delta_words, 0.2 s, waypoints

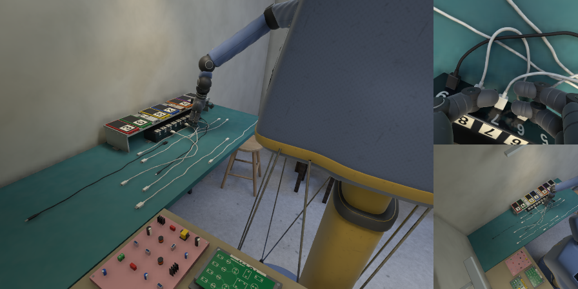R -103 601 1316, -21 96 16, -18 12 -98, 18, tips 0 -21 158, 15 20 160, -15 19 161. Base. Camera 629, 3 49 87, 100 -5 0

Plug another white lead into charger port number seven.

R right 7 down 3 near 5 tipnear 2 ccw 5 tipright 5 open 1t500500501i500501500m500500500 B500500500
